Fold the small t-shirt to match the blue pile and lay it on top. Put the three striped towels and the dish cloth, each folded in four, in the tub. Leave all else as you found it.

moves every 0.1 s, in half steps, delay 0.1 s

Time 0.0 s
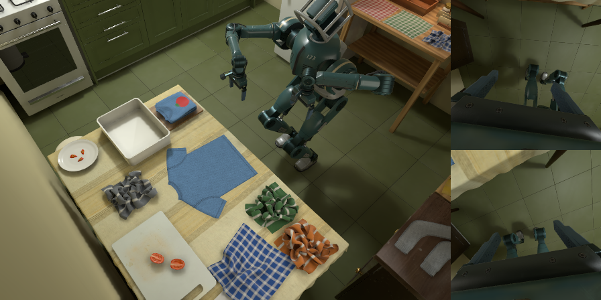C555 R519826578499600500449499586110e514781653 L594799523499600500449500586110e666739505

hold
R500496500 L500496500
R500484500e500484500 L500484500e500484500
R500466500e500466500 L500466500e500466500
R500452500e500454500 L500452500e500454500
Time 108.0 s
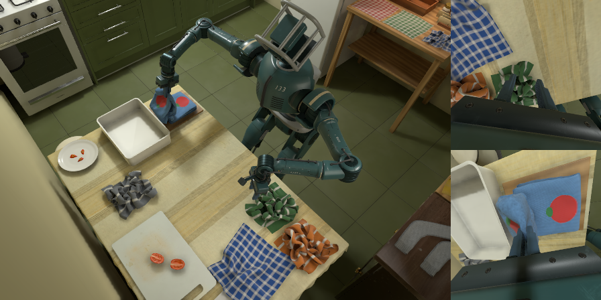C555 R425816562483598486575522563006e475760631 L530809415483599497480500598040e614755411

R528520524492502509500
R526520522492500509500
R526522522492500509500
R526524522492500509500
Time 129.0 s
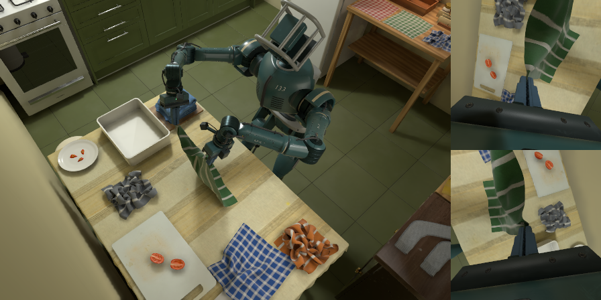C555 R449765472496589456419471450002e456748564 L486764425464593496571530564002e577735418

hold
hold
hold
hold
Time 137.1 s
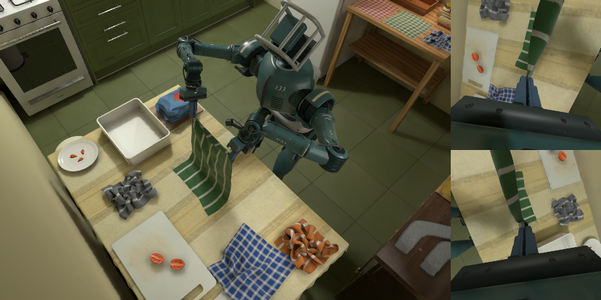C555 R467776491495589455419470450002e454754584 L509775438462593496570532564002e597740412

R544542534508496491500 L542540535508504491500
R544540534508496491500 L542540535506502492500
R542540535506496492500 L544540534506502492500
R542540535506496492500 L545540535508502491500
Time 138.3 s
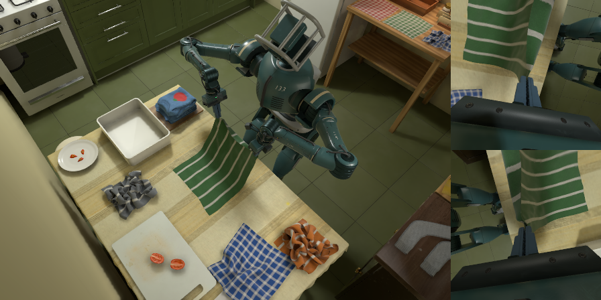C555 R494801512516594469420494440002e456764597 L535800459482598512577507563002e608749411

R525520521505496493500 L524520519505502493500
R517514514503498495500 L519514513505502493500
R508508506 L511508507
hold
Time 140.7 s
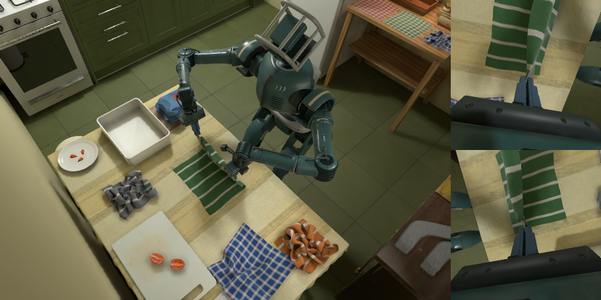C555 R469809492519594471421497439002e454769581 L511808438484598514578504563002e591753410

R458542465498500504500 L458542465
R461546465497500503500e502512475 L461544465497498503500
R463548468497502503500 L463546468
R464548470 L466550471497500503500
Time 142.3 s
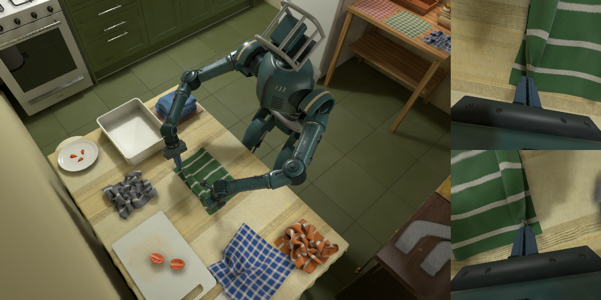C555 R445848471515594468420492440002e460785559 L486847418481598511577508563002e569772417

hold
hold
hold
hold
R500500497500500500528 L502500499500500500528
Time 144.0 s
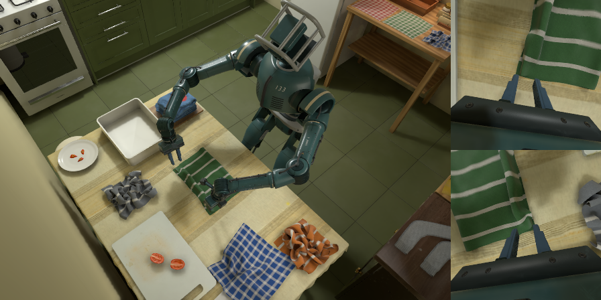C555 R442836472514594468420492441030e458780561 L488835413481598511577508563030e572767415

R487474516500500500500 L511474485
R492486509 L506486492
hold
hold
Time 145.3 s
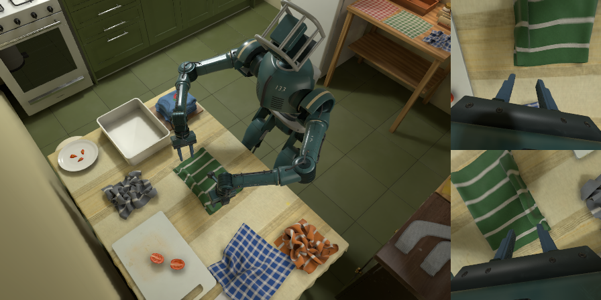C555 R458828470508594466407494464044e456776564 L494827412485599507592511538043e576762414

R583488478501536494500 L515488508489534496500
R581488479501534494500 L514488507489536496500
R582488476502534496500 L513490510489536496500
R580486478502536496500e513490453 L513490510489534496500e503484500
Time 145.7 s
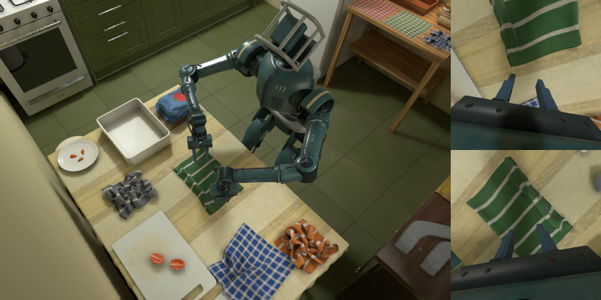C555 R475825465502594465401497489044e457776558 L497825414489599501599511512043e577760413

R580486478500536497500 L512488508489534496500
R580488478500534497500 L512488508489536496500
R581490479502534496500 L513488510489536496500
R579488479502536496500 L512488508492534496500
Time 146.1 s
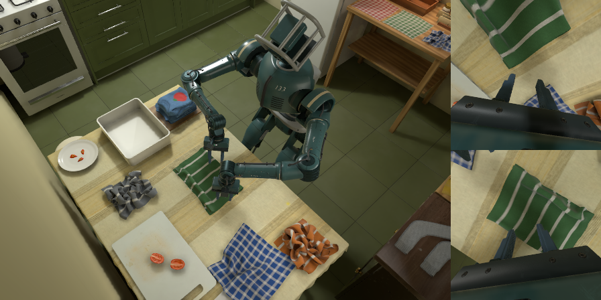C555 R491823460495594466401499511044e461774547 L499823416491599495599509489043e578757413

R579486479501536494500 L512488508492534496500
R581486479501534494500 L512490508489534496500
R581488479500534497500 L513488510489534496500
R581488479500534497500e553490432 L512488511489534496500
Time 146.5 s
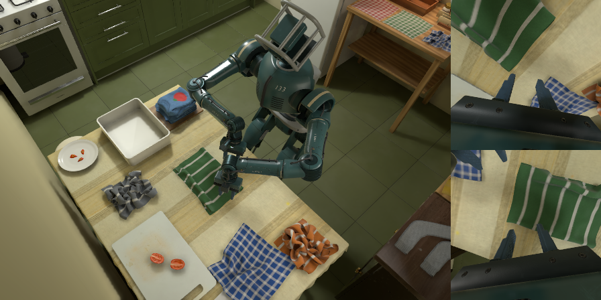C555 R508820456490594468407502536044e469774533 L502820418492599490593504464043e580755412

R580488478502534496500 L510488509489534496500
R573490481502530496500 L509490508490532498500e506482501
R561492486500526497500 L509492505493526498500e506484501
R545494489499520498500 L507494505495520497500e507492499
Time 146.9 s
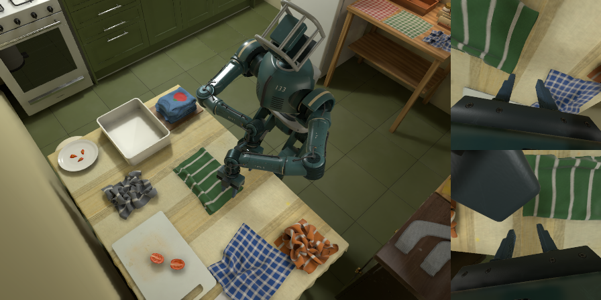C555 R526817451484595473420504559044e480773520 L504817420490598483580498440043e582753412

R532494492500514497500 L505496503496514498500
R516498494
R504500499500502500500
L498500501500500500500
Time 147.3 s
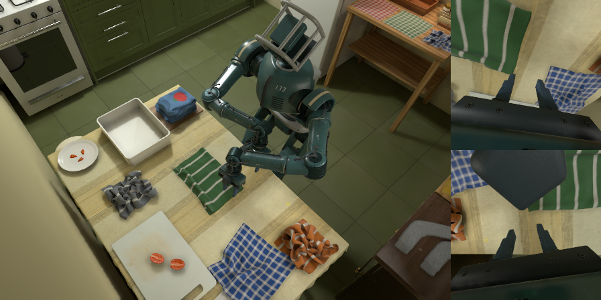C555 R532817449483595474425505566044e487773515 L505817420490598481575495433043e583752412

hold
R500500500
hold
B500499500
B501496499
B502491498
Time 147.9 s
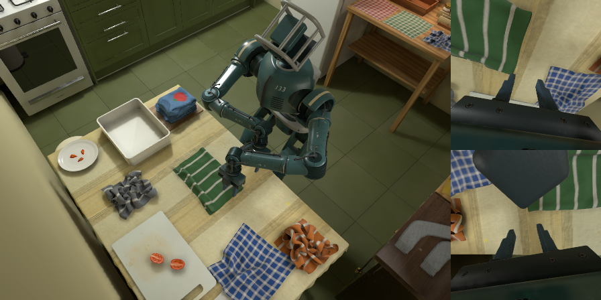C555 R532816449483595474425505566044e487773515 L505817421490598481575495433043e583752412

B503486497
B504482497
B506478496
B507474495
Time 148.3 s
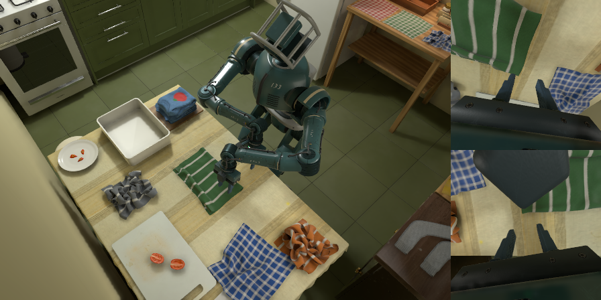C555 R527816453483595474426505567044e482773519 L500817425489598481574495433043e578752416

B508470494
B508468494
B508466494
B509464493
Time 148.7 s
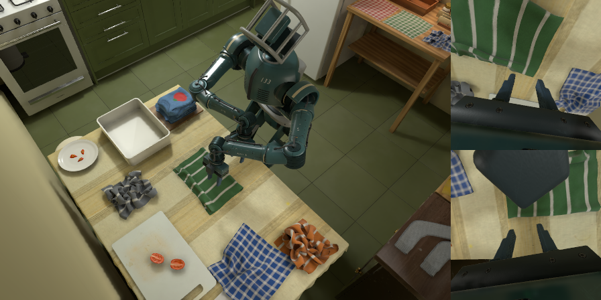C555 R514816463482595474427505568044e472773528 L486817435489598482573495432043e566752423

B509462492
B509462493
B510462493
B510462493
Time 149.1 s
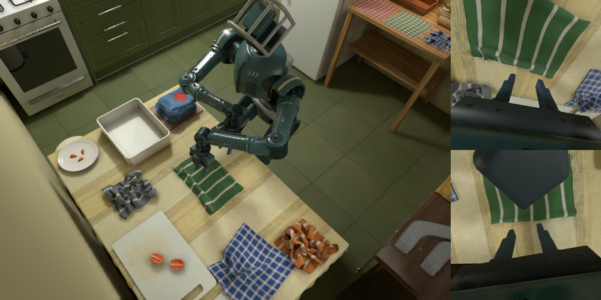C555 R499816475482595475428505570044e459773541 L472817447489598482571495430043e551752434

B509463493
B508465493
B508468493
B508470494
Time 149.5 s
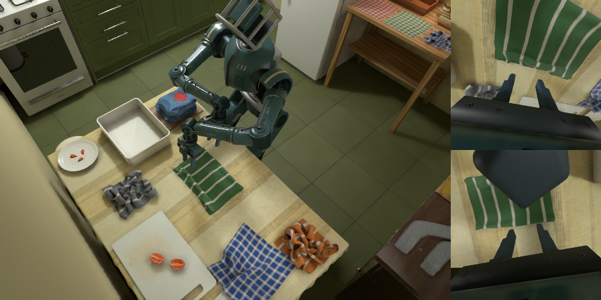C555 R487816485481595475430505571044e446773553 L459817458488598482570495429043e536752445

B507473495
B506477496
B505481496
B503486497
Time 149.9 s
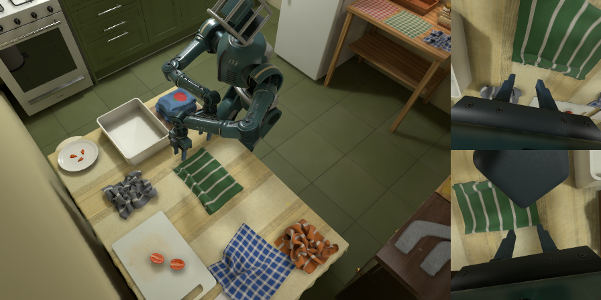C555 R477816494481595475431505572044e437773563 L448817467488598482569495428043e525752453

B502490498
B501495499
hold
hold
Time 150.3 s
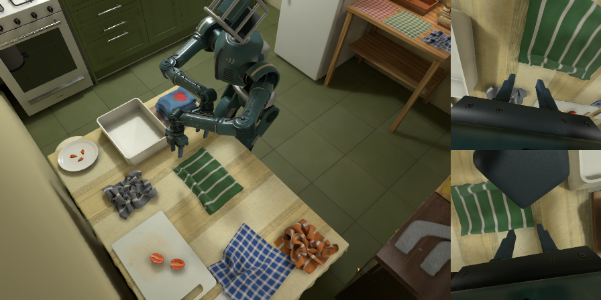C555 R472816498481595475431505573044e434773567 L444817471488598482568495427043e520752456

hold
hold
hold
R500516500 L500516500
R502536499 L498534501
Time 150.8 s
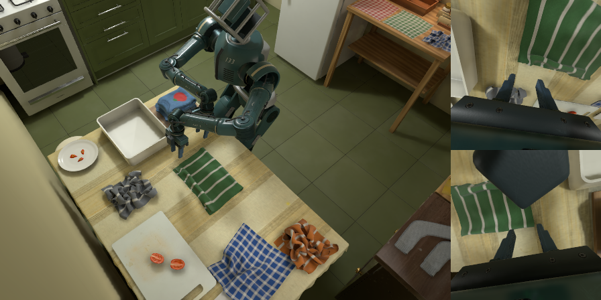C555 R473816497481595475431505573044e434773567 L444817471488598482568495427043e520752456

R502554499 L498550501
R500560497 L497558503
R502566499 L498564501
R502566499 L500564503
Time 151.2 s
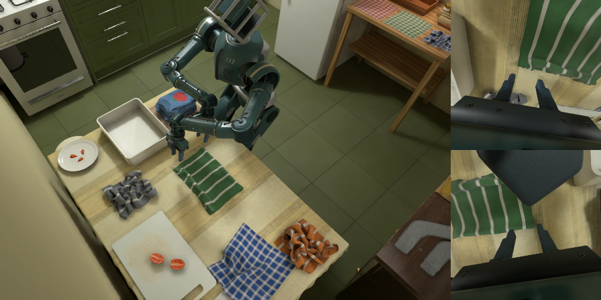C555 R473826497481595475431505573044e434778567 L443826472488598482568495427043e519756456

R502560499 L500556503
R502550499500498500500 L497548503e490516503
R500536500 L497534503
R500526500 L500524500
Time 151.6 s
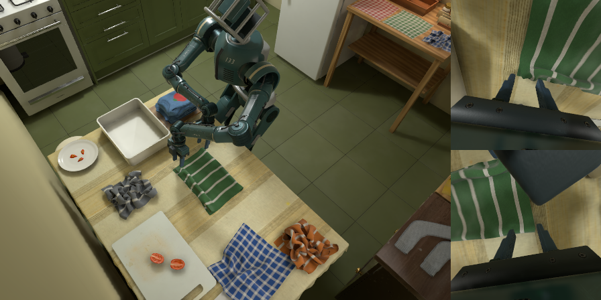C555 R473839497481595475431505572044e436784568 L443838472488598483568495427043e516761457

R500514500 L500512500
hold
hold
hold
R500508500 L500508500
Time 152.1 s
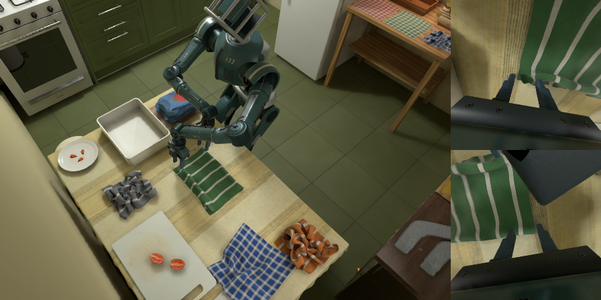C555 R473843497481595475431505572044e436786569 L443842472488598482568495427043e516763457

R500516500e500500500 L500518500
R500524500 L500526500
R500528500 L500528500
R500528500 L500528500
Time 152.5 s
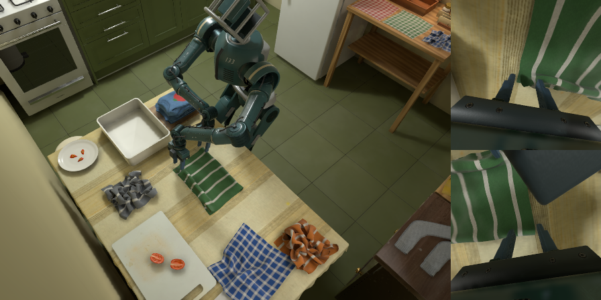C555 R473845497481595475431505572044e437787569 L443844472488598483569495427043e515764457

R500524500 L500526500
R500518500 L499518498
R500514500 L499512498
L500510500
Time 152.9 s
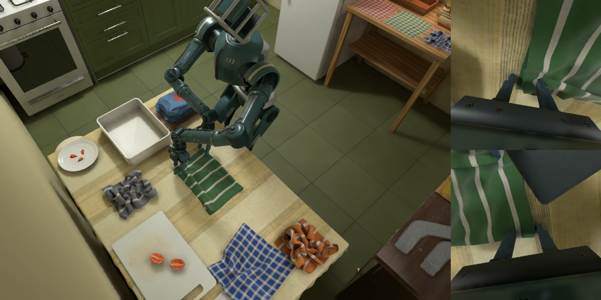C555 R473851497481595475431504572044e438789569 L442850472488598483569495427043e514767458

hold
hold
R502506496499500498494 L503510495499498498494
R505508493 L506508492
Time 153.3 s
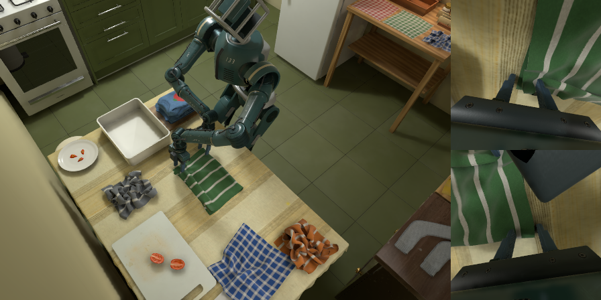C555 R473851497480595475431504572044e438789569 L442850472487598483569496427043e514767458

R508508491499500498494 L511508488499500498494
R511510488 L513508487499500498500
R511510488499500498494 L513508487497500497494
R511510488 L511508488
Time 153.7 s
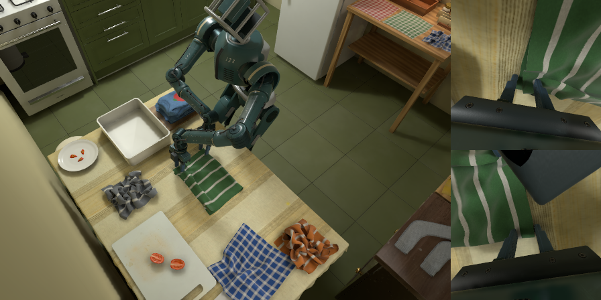C555 R473851496479595476431503572036e439789568 L443850472487598483569497427034e516767457

R508510491499498496494 L509508490499498498494
hold
R503510497499500498494 L505508493499500498494
hold
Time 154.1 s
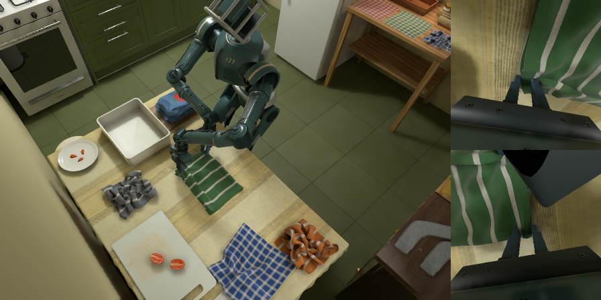C555 R475851495481595475431505572021e440790567 L444850470487598482569496428019e517767457

R500510500500500500494 L503508497500500497494
hold
R495510504503500500496 L503510497499500498495
L503510497500500500500
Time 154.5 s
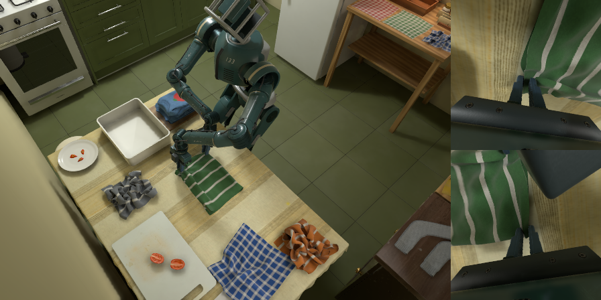C555 R476851494481595474431506572010e440790567 L444850470488598482569495428009e516767457

R495510504503500500497 L503510500502500499497
hold
R495510504503500500497 L503510497
hold
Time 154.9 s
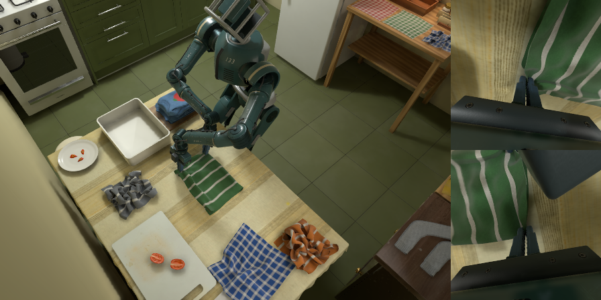C555 R476851494481595474430506572005e440790567 L444850470488598482569495427004e516767457

L503510497500500500497
hold
hold
R495510504504502502504 L503510497500500497504
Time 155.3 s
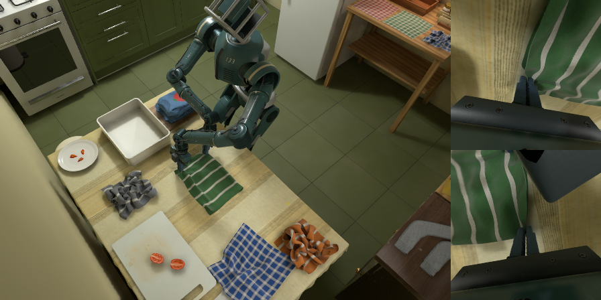C555 R476851494482595474430506572005e440790567 L444850470487597482569496427003e517767457

hold
R495502504 L502504499502500499500
R497486503504504502500 L502486496503502500500
R498462501505508503500 L501464494504506502500
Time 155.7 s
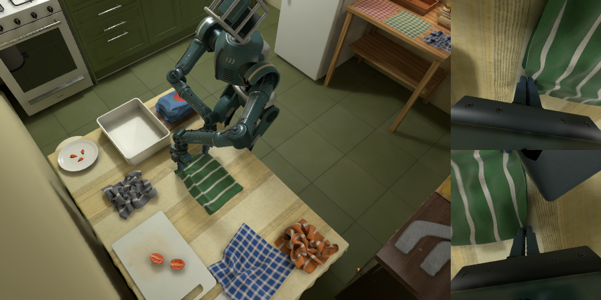C555 R475851495481595475431505572005e440790567 L444849470488598482568495427003e516767457

R503438500505510503500e505462481 L499442496507510505500e524468491
R503428500504508505500e503458482 L499430498505508506500
R502424499504504505500 L500426497503504503500
R500424500 L500424497
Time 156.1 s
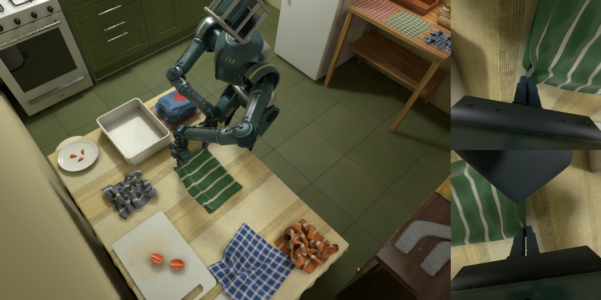C555 R475838494477595479435501576005e441784564 L445837469484598486564500423003e521761455

R500426500 L500424497
R500426500500498500500 L502424496500498500500
R500424500 L502424496500496500500
R500426500501496502500e496460495 L500426497500496500500
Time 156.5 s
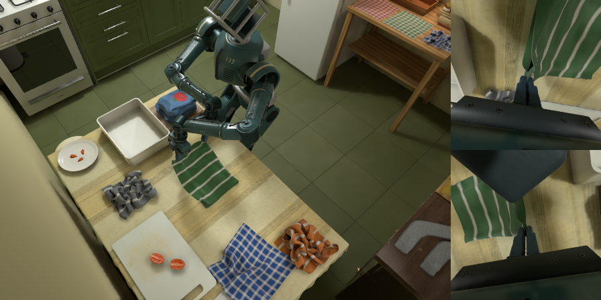C555 R475822494477595480435500576005e440776563 L445821468484598486565500424003e525755454

R498426501503496500500e496440493 L499426496503496500500
R498426501503494500500e493424498 L501424494504494499500e504466505
R495424504503492500500e494418502 L501424492504490499500e503474503
R491424505506490501500e497424505 L498424491506488501500e501470504
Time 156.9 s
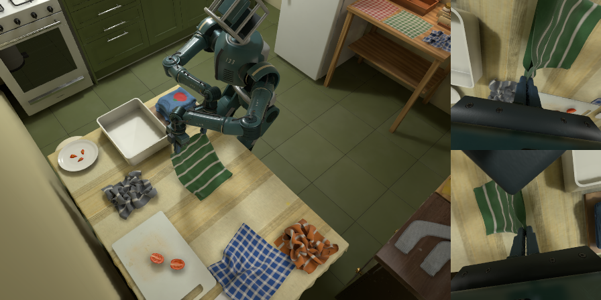C555 R475806494477595480432499574005e439765562 L445804468485598488568501426003e526749455

R488428507506490501500e498428510 L497430490507488499500e498470507
R486428509506490501500e497432513 L495428491507488499500e495468509
R485428510507488502500e498432517 L495428494507486499500
R480428514508484504500e498440517 L492428494508484501500
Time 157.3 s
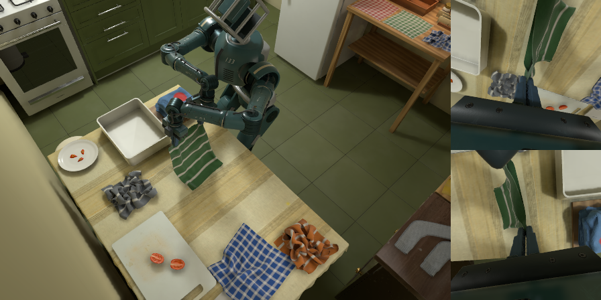C555 R472790496478596482427496568005e438749564 L445789466487599492574505433003e526743456

R474434516509480505500e497446521 L492434496510478502500
R470440520509478505500e492448528 L492440496509476505500
R468448521508480504500e491458526 L493450498509478505500
R471460519508482504500e489474522 L493460498508480504500
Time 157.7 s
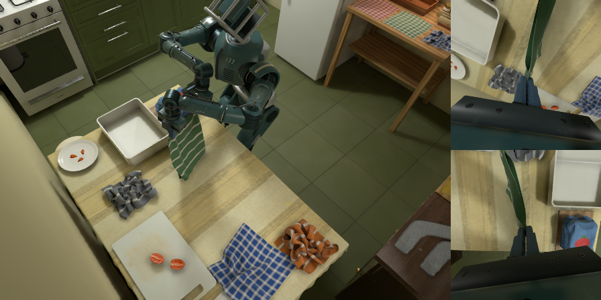C555 R467776499477596484418490557005e437736568 L444775466486599498582511444003e525737458

R477472514507486502500e493482516 L495472497504484502500
R484482508504492502500e496482514 L495482497501490502500
R492492506 L497494497
hold
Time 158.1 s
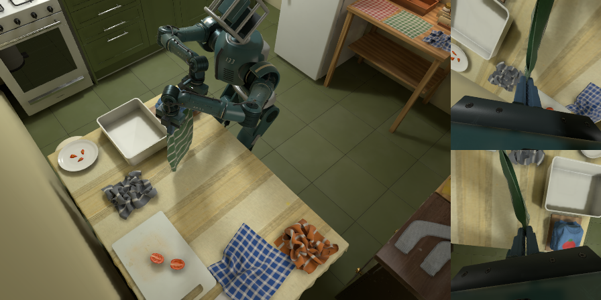C555 R463770502477596485414487550005e436731572 L444769466485599501587514452003e524735459

hold
hold
hold
hold
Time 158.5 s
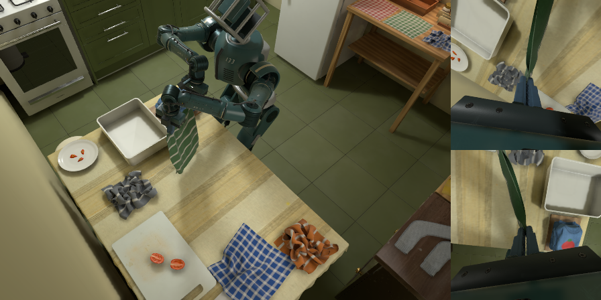C555 R463770502476596485414487549005e436731573 L444769466485599501587514453003e524735459

hold
hold
hold
hold
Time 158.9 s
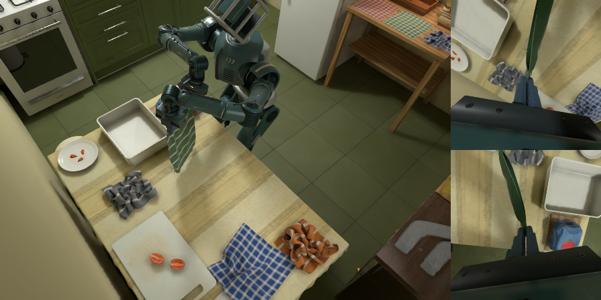C555 R463770502476596485414487549005e436731573 L444769466485599501587514453003e524735459

hold
hold
hold
hold
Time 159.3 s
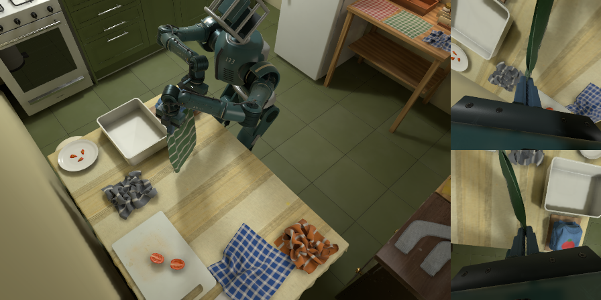C555 R463770502476596485414487549005e436731573 L444769466485599501587514453003e524735459

hold
hold
hold
hold
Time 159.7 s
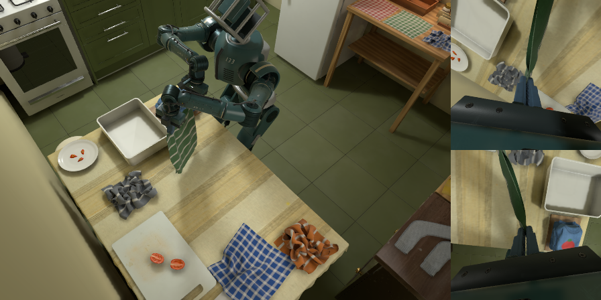C555 R463770502476596485414487549005e436731573 L444769466485599501587514453003e524735459

hold
hold
hold
hold
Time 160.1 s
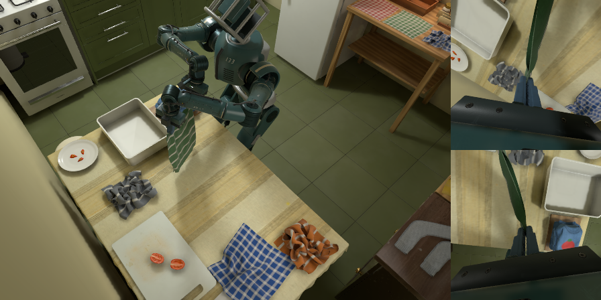C555 R463770502476596485414487549005e436731573 L444769466485599501587514453003e524735459

hold
hold
hold
hold
